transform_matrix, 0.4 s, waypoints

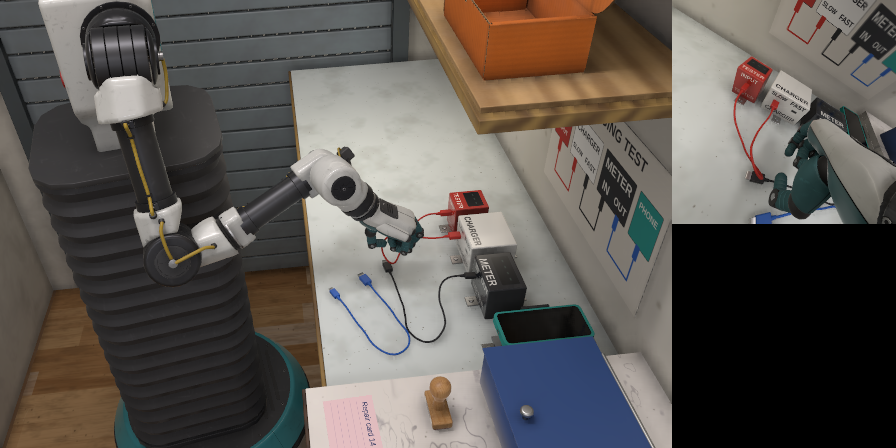R 423 -313 67, 3 11 -99, 97 -26 0, 14, tips 17 27 106, 17 67 108, 6 43 74, -10 40 66, -22 39 59. Base. Camera 83 -1204 907, 19 75 -63, 96 -28 -4
matrix: 0.256 0.966 0.033 0.423 0.960 -0.258 0.111 -0.313 0.116 0.003 -0.993 0.067; gripper: 0.014; thumb: 0.017 0.027 0.106; index: 0.017 0.067 0.108; middle: 0.006 0.043 0.074; ring: -0.010 0.040 0.066; little: -0.022 0.039 0.059
base: 0.000 0.000 0.000

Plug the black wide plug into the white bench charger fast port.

matrix: 0.108 0.994 0.016 0.418 0.986 -0.109 0.126 -0.306 0.127 0.002 -0.992 -0.007; thumb: 0.018 0.026 0.106; index: 0.017 0.068 0.108; middle: 0.006 0.044 0.074; little: -0.020 0.039 0.059
